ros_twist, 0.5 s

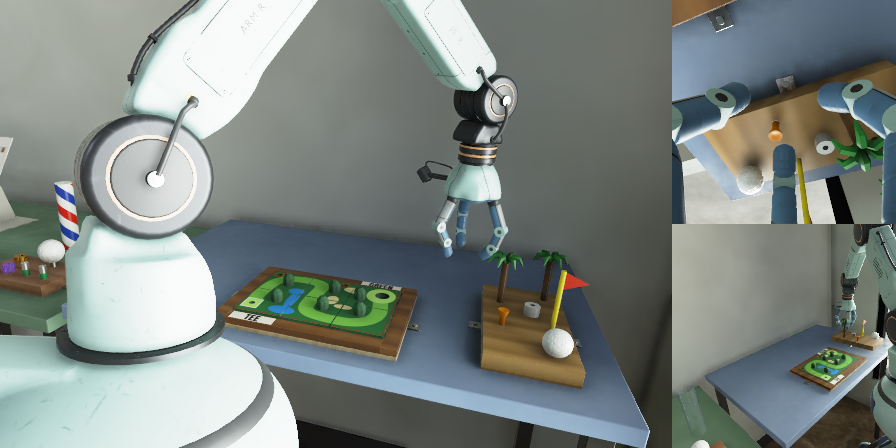R 268 -428 146, 3 1 -100, 41 -91 1, 52, tips 0 -34 147, 29 17 146, -30 17 147. Base. Camera -491 -199 410, 96 0 -29, 1 -100 4

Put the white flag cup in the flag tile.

twist: {linear: {x: -0.032, y: -0.216, z: -0.005}, angular: {x: 0.03, y: -0.03, z: 0.02}}
gripper: {position: 0.053}
thumb: {thumb_x: 0.000, thumb_y: 0.000, thumb_z: 0.000}
index: {index_x: 0.000, index_y: 0.000, index_z: 0.000}
middle: {middle_x: 0.000, middle_y: 0.000, middle_z: 0.000}
cmd_vel: {linear: {x: 0.000, y: 0.000}, angular: {z: 0.000}}
